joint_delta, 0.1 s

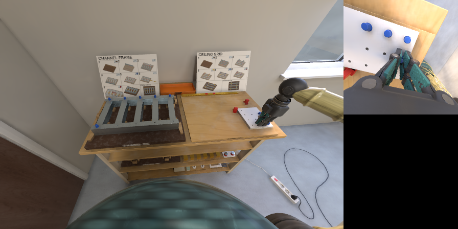R joints 120 87 63 119 93 91 -64, 559 -521 46, 0 0 -100, -100 -9 0, 7. Torso joints 553. Base. Head 0 46. Camera 131 -1 553, 70 0 -72, 0 -100 0

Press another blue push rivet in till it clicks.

R513498508500511518502494 B500500500
